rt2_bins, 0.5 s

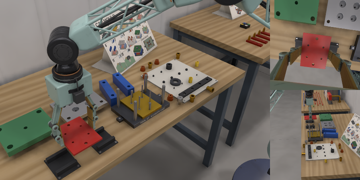R 874 -539 97, 2 -1 -100, -100 0 -2, 115. Camera 1166 99 780, -53 -60 -60, -75 66 0

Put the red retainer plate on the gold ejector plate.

0 39 120 151 128 128 128 102
